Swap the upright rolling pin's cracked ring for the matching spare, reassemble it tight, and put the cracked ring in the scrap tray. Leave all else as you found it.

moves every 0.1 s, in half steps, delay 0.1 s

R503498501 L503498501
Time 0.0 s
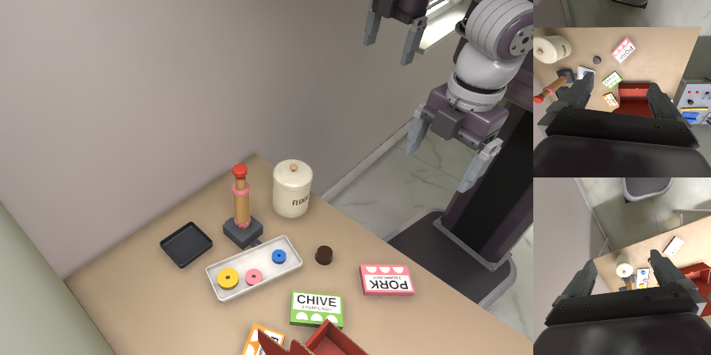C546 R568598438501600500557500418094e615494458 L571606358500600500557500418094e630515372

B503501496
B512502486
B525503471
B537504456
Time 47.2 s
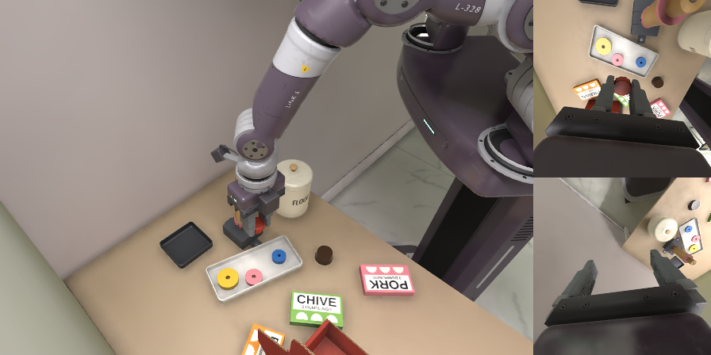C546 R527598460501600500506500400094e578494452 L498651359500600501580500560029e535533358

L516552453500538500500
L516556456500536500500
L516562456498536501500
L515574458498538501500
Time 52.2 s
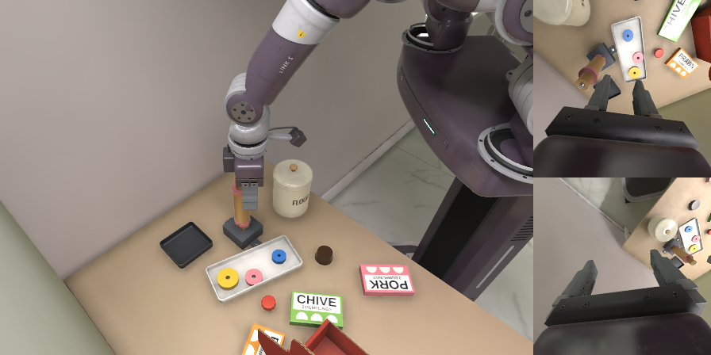C546 R527598460501600500506500400094e578494452 L494642372500600500505500400041e537529365

L481476561502536499500
L482484563500532500500
L483492557501528502500
L490510536501518502500
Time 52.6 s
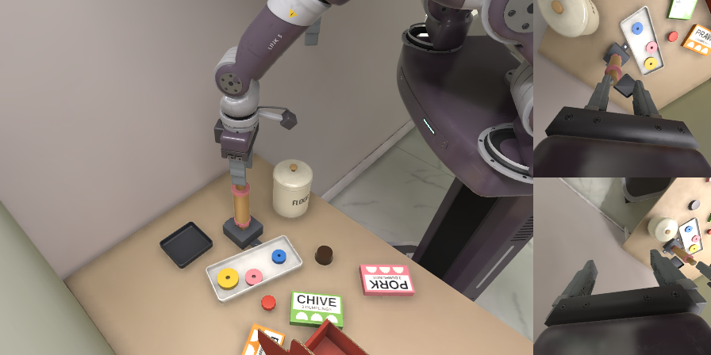C546 R527598460501600500506500400094e578494452 L490637386500600500477500403041e537530372

L496522515501508502500
L501518502
hold
L502498499500500500500
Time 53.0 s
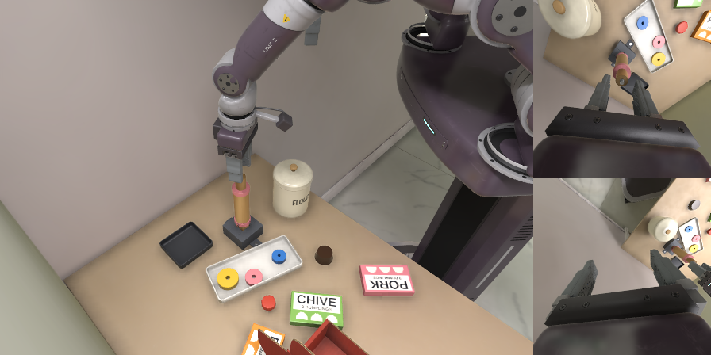C546 R527598460501600500506500400094e578494452 L489641389500600500471500404041e536533375

L502498499
hold
hold
L500518500
L500536500
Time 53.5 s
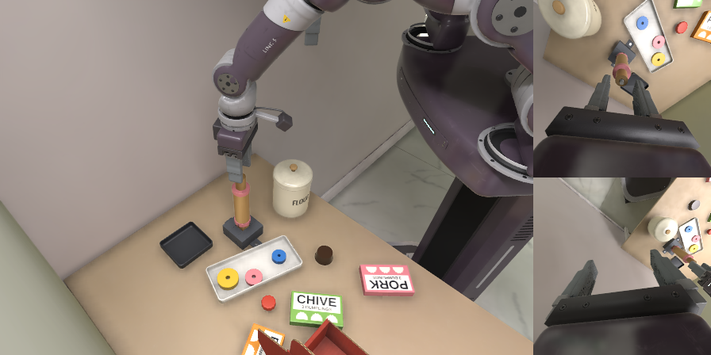C546 R527598460501600500506500400094e578494452 L489641389500600500471500404041e536533375

L500540500
L500532500
L502518499
hold
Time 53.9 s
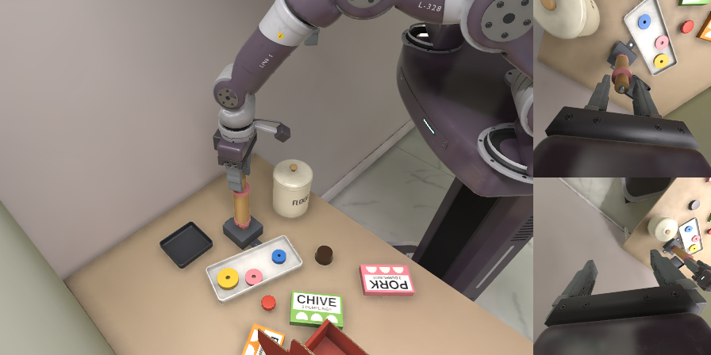C546 R527598460501600500506500400094e578494452 L489648390500600500471500404041e533539375

hold
L502498499500500500477
hold
hold
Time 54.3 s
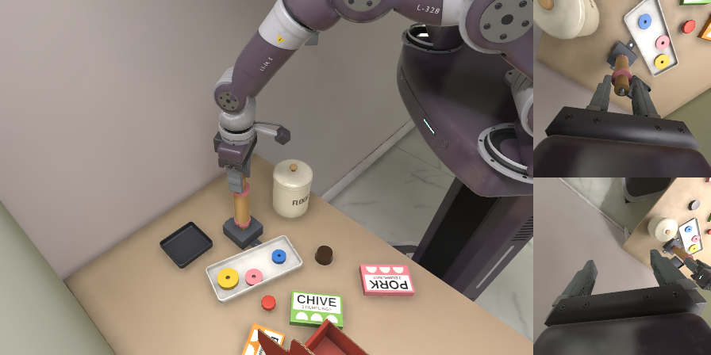C546 R527598460501600500506500400094e578494452 L489649390500600500471500404023e533540376

hold
L503498501500500500494
hold
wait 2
L502480499
